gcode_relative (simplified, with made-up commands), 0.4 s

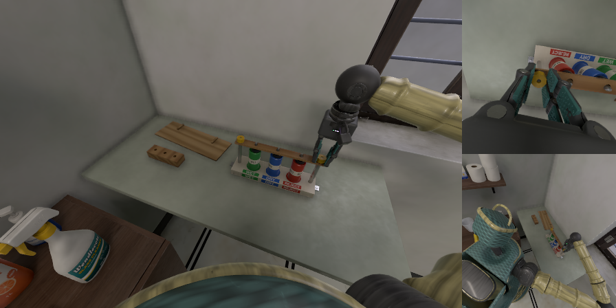R 467 -403 1058, 0 -1 -100, 68 74 0, 24. Base. Head -13 44. Camera 131 -20 1463, 70 -17 -69, -23 -97 0

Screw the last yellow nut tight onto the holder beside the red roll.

G91 G1 X0.0 Y0.0 Z0.0 A-0.1 B0.2 C-43.1 S19.9
